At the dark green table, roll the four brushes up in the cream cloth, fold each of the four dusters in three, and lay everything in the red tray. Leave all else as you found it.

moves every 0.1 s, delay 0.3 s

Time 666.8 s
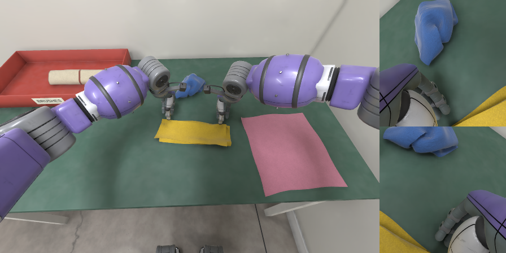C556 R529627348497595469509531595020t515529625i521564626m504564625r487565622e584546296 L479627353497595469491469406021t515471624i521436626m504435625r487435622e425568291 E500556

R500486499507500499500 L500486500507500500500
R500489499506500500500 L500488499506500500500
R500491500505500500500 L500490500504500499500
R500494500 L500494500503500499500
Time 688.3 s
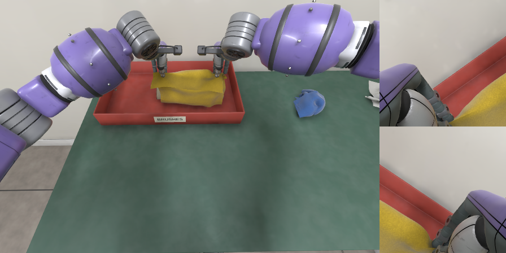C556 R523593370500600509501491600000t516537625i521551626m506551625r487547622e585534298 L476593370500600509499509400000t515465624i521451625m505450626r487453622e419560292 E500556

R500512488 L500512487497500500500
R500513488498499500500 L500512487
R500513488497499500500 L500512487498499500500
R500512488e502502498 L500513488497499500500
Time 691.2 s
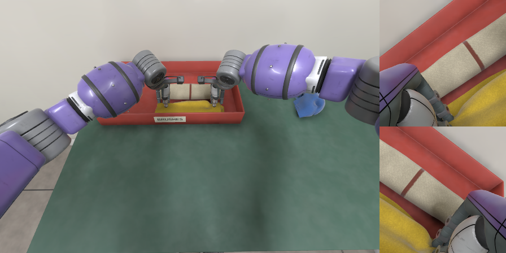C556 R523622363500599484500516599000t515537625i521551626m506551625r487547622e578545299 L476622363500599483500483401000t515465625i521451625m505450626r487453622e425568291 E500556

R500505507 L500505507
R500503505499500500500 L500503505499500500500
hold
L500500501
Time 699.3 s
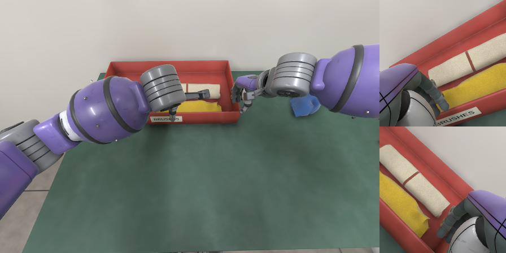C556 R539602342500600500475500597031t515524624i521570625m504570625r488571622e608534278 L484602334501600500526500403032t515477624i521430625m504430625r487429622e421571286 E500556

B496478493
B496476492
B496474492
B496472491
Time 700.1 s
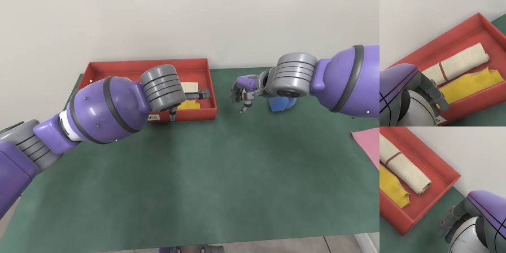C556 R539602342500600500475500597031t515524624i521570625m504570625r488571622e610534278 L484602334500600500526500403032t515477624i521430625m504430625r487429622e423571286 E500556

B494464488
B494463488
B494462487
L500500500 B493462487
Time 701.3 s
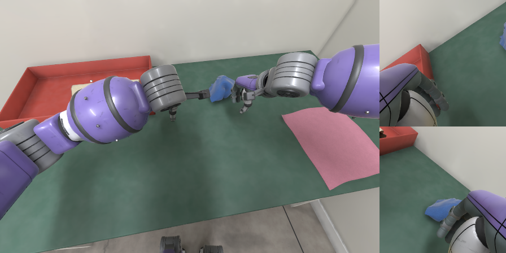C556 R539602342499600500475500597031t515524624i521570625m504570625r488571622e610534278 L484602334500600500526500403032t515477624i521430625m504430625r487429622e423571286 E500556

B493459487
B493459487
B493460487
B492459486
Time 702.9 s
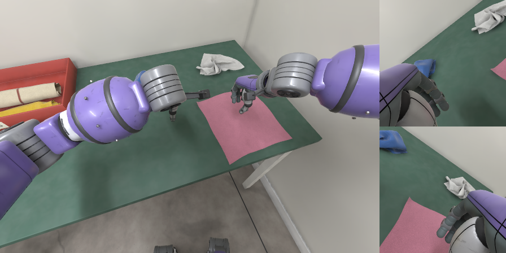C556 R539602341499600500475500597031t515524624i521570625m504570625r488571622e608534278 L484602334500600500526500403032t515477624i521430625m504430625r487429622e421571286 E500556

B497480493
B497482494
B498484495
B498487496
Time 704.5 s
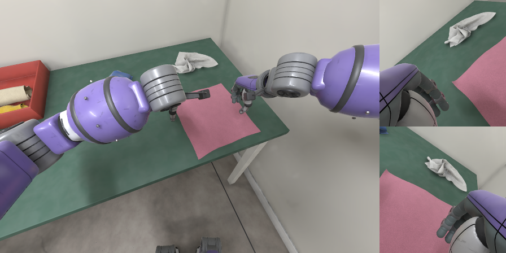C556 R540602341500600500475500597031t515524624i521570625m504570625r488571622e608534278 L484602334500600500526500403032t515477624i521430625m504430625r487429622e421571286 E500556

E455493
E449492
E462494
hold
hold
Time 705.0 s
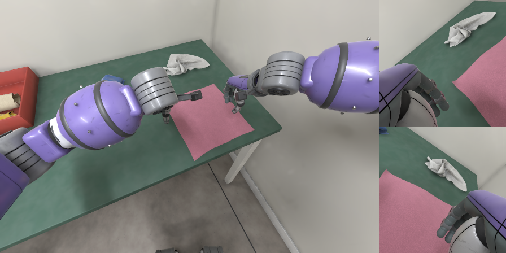C555 R528602345500600500464500593031t515524624i521570625m504570625r488571622e602534290 L474602332500600500536500407032t515477624i521430625m504430625r487429622e415572277 E494555

hold
hold
hold
hold
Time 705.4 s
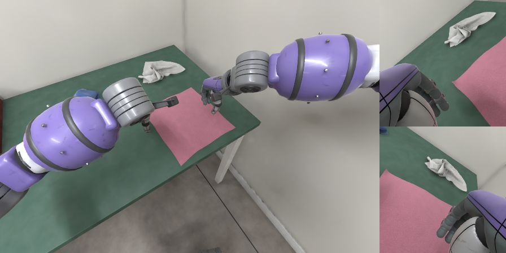C554 R516602347499600500455500589031t515524624i521570625m504570625r488571622e596534300 L464602328500600500545500411032t515477624i521430625m504430625r487429622e411572268 E488554

R501503505500499500500 L507503502500499500500
R503506511500498500500 L514506504500498500500
R505511516500497500500 L522511506500497500500
R506515519500496500500 L525515508500496500500
R506518520500495500500 L526518508500495500500
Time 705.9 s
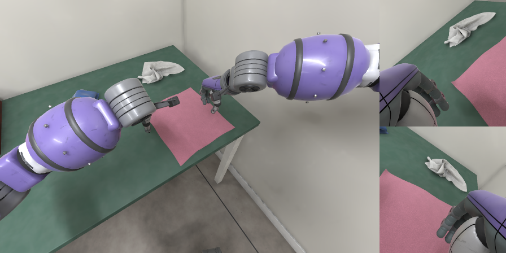C554 R516603348500600500454500589031t515524624i521570625m504570625r488571622e596534300 L466603329501600500546500411032t515477624i521430625m504430625r487429622e412572269 E488554

R506520520500495500500 L524520508500495501500
R506524518500495500500 L521524508500495501500
R506527515500495500500 L517527508500495500500e521507503
R505529513501496500500 L514530507500496500500e517507501
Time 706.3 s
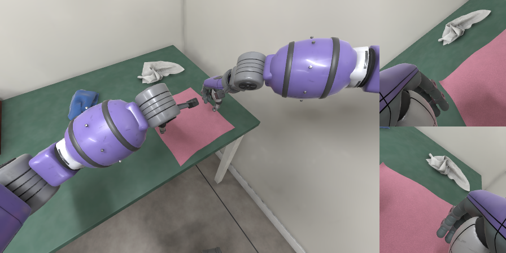C554 R519611357500600500448500585031t515524624i521570625m504570625r488571622e594537301 L477611332500600500552500415032t515477624i521430625m504430625r487429622e425577273 E488554

R504530511501497500500 L510530506501497500500e514507498
R504529508500497500500 L506529504500497500500e511508496
R503526506 L504526503e509507496
R502521503500499500500 L502521502500499499500e506506496
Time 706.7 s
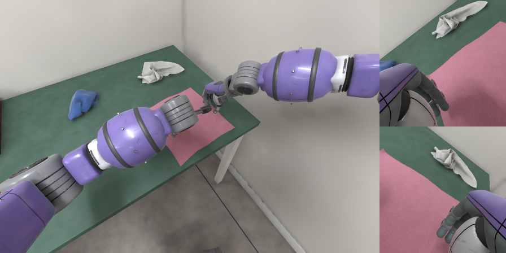C554 R521623363500600500443500582031t515524624i521570625m504570625r488571622e590541303 L483623335499600499557500418032t515477624i521430625m504430625r487429622e433580274 E488554

R501514502501499500500 L501514501501499499500e503504497
R501507501 L500507500
hold
hold
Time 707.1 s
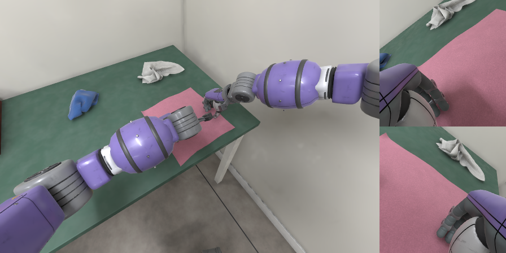C554 R522631365500600500441500581031t515524624i521570625m504570625r488571622e587545304 L484631336500600500559500419032t515477624i521430625m504430625r487429622e436582272 E488554

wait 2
R499501500 L500501500
R500502500 L500503500
R500503500 L500504500
R500504500 L500503500
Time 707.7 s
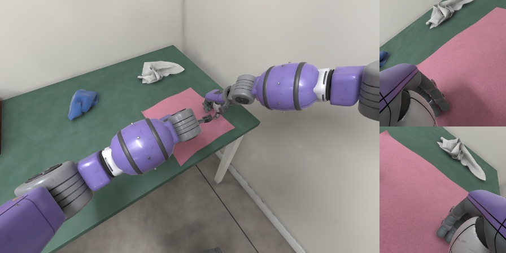C554 R522632365500600500441500581031t515524624i521570625m504570625r488571622e587546304 L484632336500600500559500419032t515477624i521430625m504430625r487429622e436582272 E488554

R499504500 L500503500
R500504500 L500504500
hold
hold
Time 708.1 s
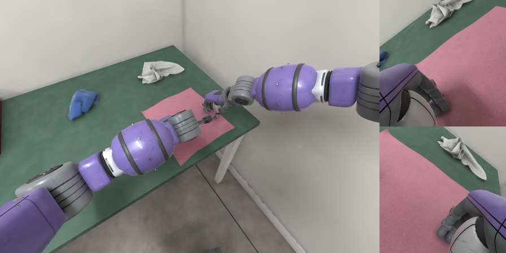C554 R522633365500600501441499581031t514524624i521570625m504570625r488571622e586547304 L484633336500600500559500420032t515477624i521430625m504430625r487429622e436583272 E488554

Rt501504500i500496500m500495500r500494500 Lt500495500i500505500m500505500r500506500
L500503500
Ri500496500m500495500r500494500 Li500505500m500505500r500506500
Rt501504500i500496500m500495500r500494500 Lt500496500i500505500m500505500r500506500
Ri500496500m500495500r500494500 Lt500496500i500505500m500505500r500506500
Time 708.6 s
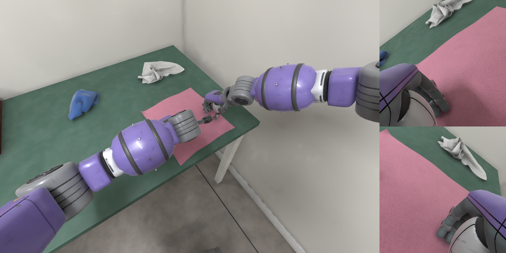C554 R522633365500600500441500581028t514524624i521568625m504567625r488567622e586547305 L484633337500600500559500420028t515475624i521432625m504433625r487432622e437583272 E488554

Rt501504500i500496500m500495500r500494500 Lt500496500i500505500m500505500r500506499
R501503500i500496500m500495500r500494500 Lt500496500i500505500m500505500r500506499
Rt500504500i500496500m500495500r500494500 Lt500496500i500505500m500505500r500506500
Rt500504500i500496500m500495500r500494499 Lt500496500i500505500m500505500
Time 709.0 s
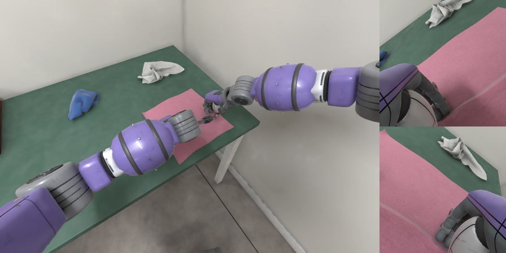C554 R522633365500600500441500581019t515528624i521562625m504561625r488559622e586547305 L484633337500600500559500419016t515470624i521439625m504440625r487441622e437583272 E488554

Rt500504500i500496500m500495500r500494499 Lt500495500i500505500m500505500r501505500
R501504500t500504500i500496500m500495500r500495500 Lt500495500i500505500m500505500r501506500
Rt500504500i500496500m500495500r500496500 Lt500495500i500505500m500505500r500506500
Rt500505500i500496500m500495500 Lt500495500i500505499m500505500
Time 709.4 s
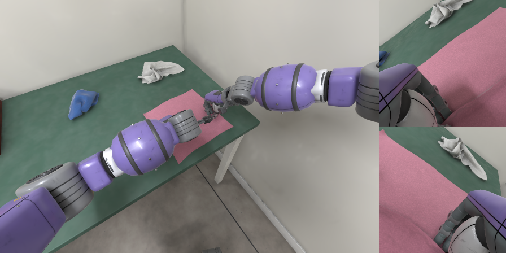C554 R522633365500600500441500581010t515531624i521557625m504555625r488552622e586547304 L484633336501600500559500419006t515466624i521444625m504445625r487447622e437583272 E488554

Rt500505500i500496500m500495500 Lt500494500i500506499m500505500
Rt500505500i500496500 L499503501t501492497m500502499
Rt500506500i500495499 Lt503476490i498514494m501507496
Rt501509497m500497498 Lt505463481i497522489m501511493
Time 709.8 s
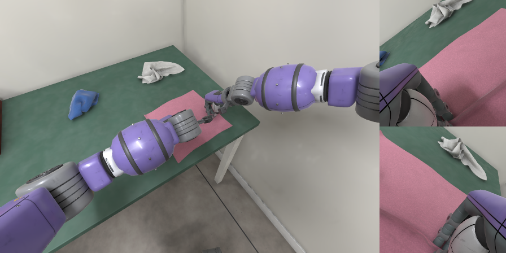C554 R522633365500600501441499581000t515536624i521552625m504549625r488547621e586547305 L484633337501600500559500419000t515463625i521449626m504451626r487453622e437583272 E488554

Rt503524491i499487495m501492496 Lt506459478i497525487m501512493
R501504500t505537482i498479490m501488493
Rt506540478i497477488m501487492 L499503500
hold
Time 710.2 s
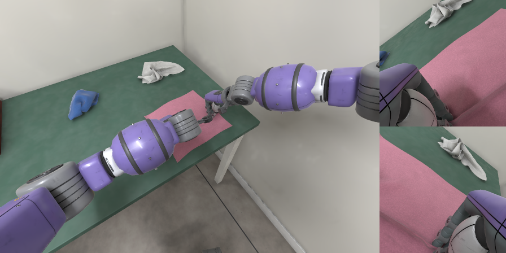C554 R522633365500600501441499581000t515536625i521550626m504548626r488547621e586547304 L484633337501600500559500419000t515462625i521450625m507451625r487453622e437583272 E488554

hold
L499504500
hold
R501504500
hold
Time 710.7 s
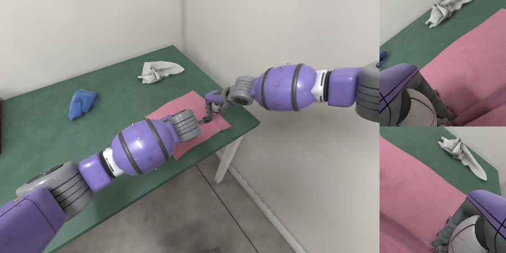C554 R522633365500600501441499581000t515538624i521550625m504548625r488547621e586547304 L484633337500600500559500419000t515461625i522450626m506451626r487453622e437583272 E488554

hold
L499503499
R502505500
L499504500
R502504500
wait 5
R501497501 L499496500
R501489501499501499500 L498488501
R499479502 L497478503500501501500
R498471501500501500500 L495472503
R497469501500501500500 L494470503500502501500
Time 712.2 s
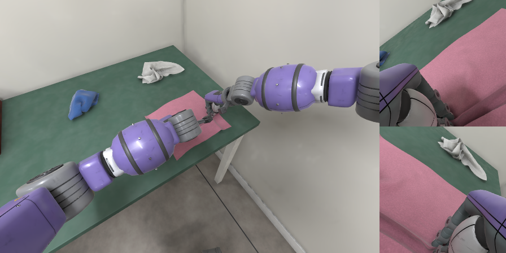C554 R522633365500600500441500581000t515539624i522550625m504547625r488547621e586546304 L484633336500600500559500419000t515461625i522450626m506451625r487453622e437583272 E488554

R497469502499502500500 L494469504
R496471502500503500500 L493471504500503501500e490487508
R495470501501504501500 L491470505501504501500e487485508
R493471500502505501500 L489472504502505501500
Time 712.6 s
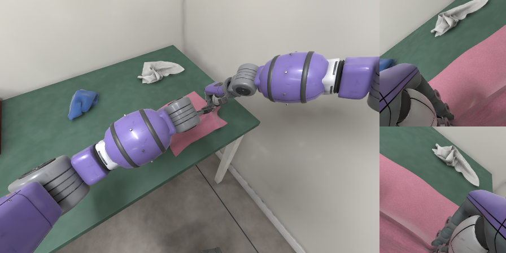C554 R521620365500600500442500582000t515539624i522550625m504547625r488547621e589540304 L482620338499600500557501418000t515461625i522450626m506451625r487453622e434579275 E488554

R491471500503505501500e502488500 L487472505502505501500
R490474499503504501500 L486473505502505501500
R490474499502504501500 L485473506502504502500
R489474498502505501500 L484473506502504502500
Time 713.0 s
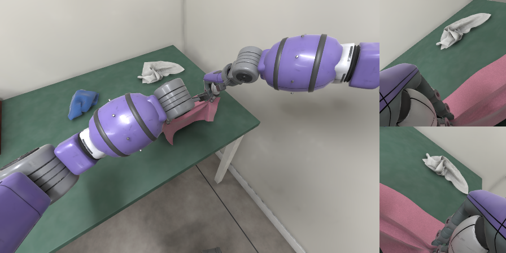C554 R519609365499600501447498585000t515539624i522550625m504547625r488547621e590537304 L479609340498600502553503416000t515461625i522450626m506451625r487453622e430574277 E488554

R488473498502505501500 L484473506502505501500
R488474497502505502500 L484475505502506501500
R488474497503505502500 L483474505503506501500
R487474496503506501500e494489504 L483474505503506502500e481485499
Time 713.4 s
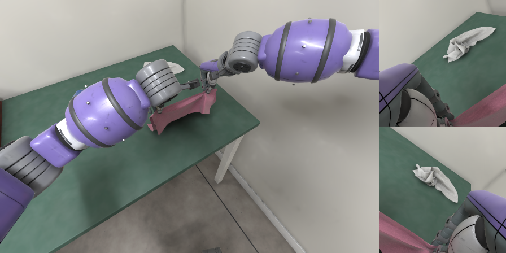C554 R514598365498600505453494588000t515539624i522550625m504547625r488547621e590533304 L473598342496600505548506412000t515461625i522450626m506451625r487453622e424569278 E488554

R487475495503507501500 L482475505503507502500e480484498
R486475495504508501500 L481475505503507501500
R485477494503507501500 L481476505503507501500
R484476493503507501500 L481475505504508501500
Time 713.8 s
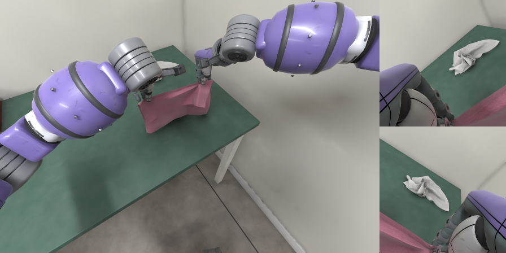C554 R508586364496599510461489592000t515539624i522550625m504547625r488547621e588528306 L465586345495599510539511409000t515461625i522450626m506451625r487453622e415562278 E488554

R484477493503507501500 L481477505504508501500
R484478493504507501500 L481478504503507501500
R486482493503506501500 L483482504503506501500
R490486495502504500500e489491505 L487486503502504501500
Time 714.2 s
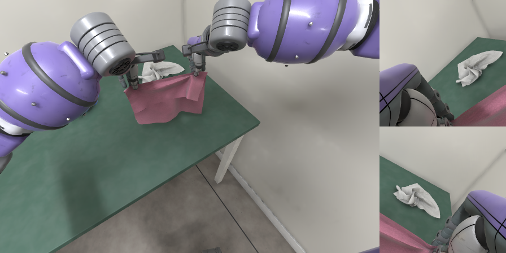C554 R503577362496599514470485594000t515539624i522550625m504547625r488547621e584526308 L458577347495599515530515406000t515461625i522450625m506451625r487453622e409558276 E488554

R493490497501503500500e492491503 L490490502502503500500
R496496498t505538479 L495495501
hold
hold
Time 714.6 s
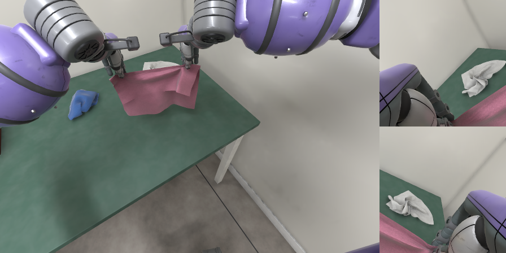C554 R497569359496598519478480596000t515539624i522550625m504547625r488547621e579523310 L451569349495598519521520404000t515461625i522450625m506451625r487453622e403555273 E488554

R501500501
hold
hold
hold
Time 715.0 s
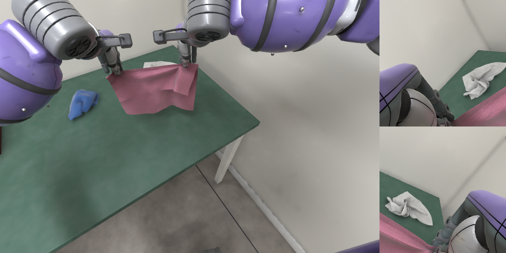C554 R496568359496598519480480596000t515539624i522550625m504547625r488547621e578522311 L450568349495598520520521404000t515461625i522451625m506451625r487453622e402554272 E488554

hold
hold
hold
hold
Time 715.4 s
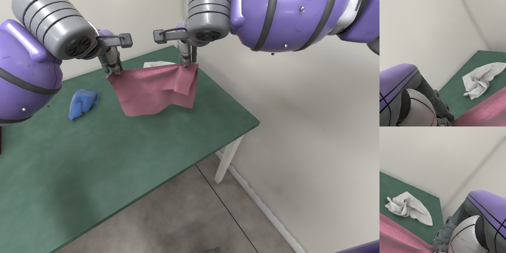C554 R496568359496598519480480596000t515539624i522550625m504547625r488547621e578522311 L450568349495598520520521404000t515461625i522451625m506451625r487453622e402554272 E488554

hold
hold
hold
hold
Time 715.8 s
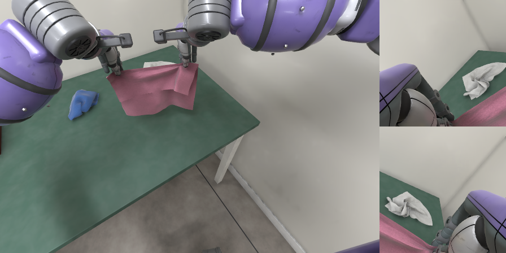C554 R496568359496598519480480596000t515539624i522550625m504547625r488547621e578522311 L450568349495598520520521404000t515461625i522451625m506451625r487453622e402554272 E488554

hold
hold
hold
hold
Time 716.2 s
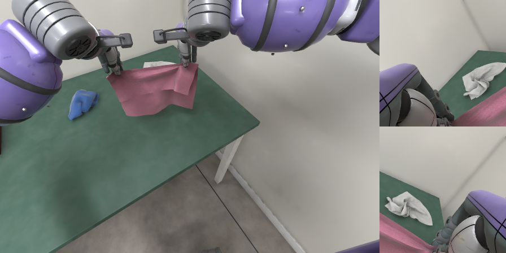C554 R496568359496598519480480596000t515539624i522550625m504547625r488547621e578522311 L450568349495598520520521404000t515461625i522450625m506451626r487453622e402554272 E488554

hold
hold
hold
hold
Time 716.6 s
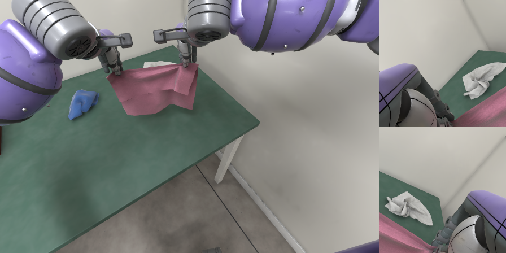C554 R496568359496598519480480596000t515539624i522550625m504547625r488547621e578522311 L450568349495598520520521404000t515461625i522450625m506451626r487453622e402554272 E488554

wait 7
B500502501
B501505502
B501508502
B502510503
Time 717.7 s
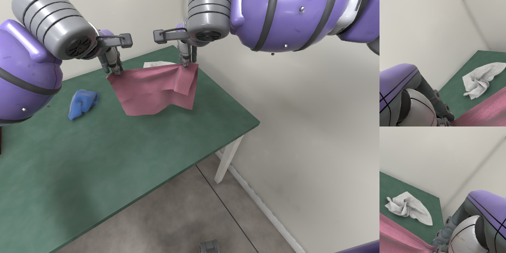C554 R496568359496598519480480596000t515539624i522550625m504547625r488547621e578522311 L450568349495598520520521404000t515461625i522450625m506451626r487453622e402554272 E488554

B502512504
B502514505
B502516505
B503519506
